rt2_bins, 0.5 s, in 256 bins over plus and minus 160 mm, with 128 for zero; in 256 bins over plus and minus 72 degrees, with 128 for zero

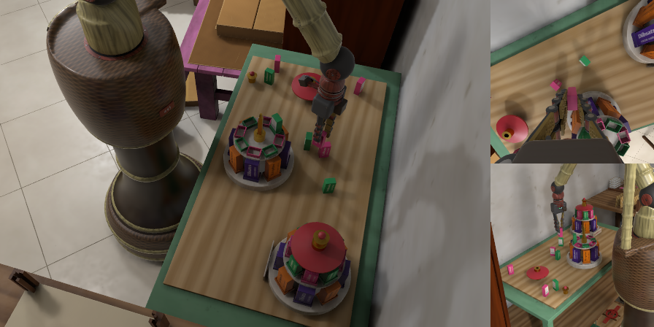R 625 220 958, 0 1 -100, 6 -100 -1, 19. Base. Camera 956 -513 1986, -35 42 -84, 76 65 0

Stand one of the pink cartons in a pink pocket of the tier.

0 68 47 170 128 127 152 221 128 128 128
